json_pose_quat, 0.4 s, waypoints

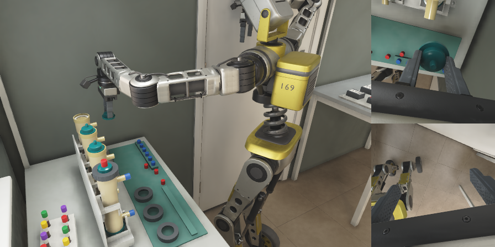R 275 -318 1226, 3 -7 -100, 13 -99 7, 110. L 523 373 1012, 4 6 -100, 89 -45 1, 36. Base. Camera -291 1003 1503, 50 -72 -48, -82 -58 1
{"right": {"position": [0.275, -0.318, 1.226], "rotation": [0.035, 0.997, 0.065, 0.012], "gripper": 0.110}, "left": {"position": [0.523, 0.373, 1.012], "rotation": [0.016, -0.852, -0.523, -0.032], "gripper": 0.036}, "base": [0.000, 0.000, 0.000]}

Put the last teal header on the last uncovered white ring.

{"left": {"position": [0.544, 0.445, 1.068], "rotation": [0.029, -0.850, -0.524, -0.046], "gripper": 0.025}}
